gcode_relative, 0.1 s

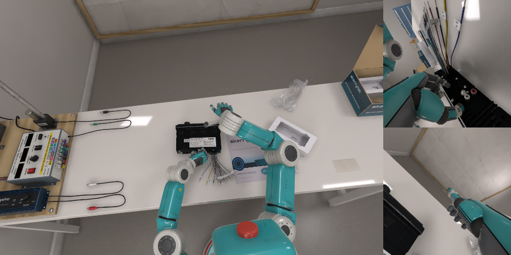R 406 -351 137, 19 -6 -98, 61 -78 17, 0, tips 42 63 53, 15 53 70, 3 55 73, -9 51 70, -21 45 60. L 404 -222 44, 59 -60 -54, 75 65 10, 21, tips 10 -10 82, 10 -52 83, 4 -29 49, -7 -26 44, -14 -26 40. Camera 181 4 808, 36 -33 -87, -77 -64 -7

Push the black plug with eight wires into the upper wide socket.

T2 G91 G1 X-0.4 Y0.6 Z0.7 A0.0 B0.0 C0.0 S22.5
T2 M100 (thumb) 0.1 3.0 0.0
T2 M100 (index) -0.9 -2.3 0.0
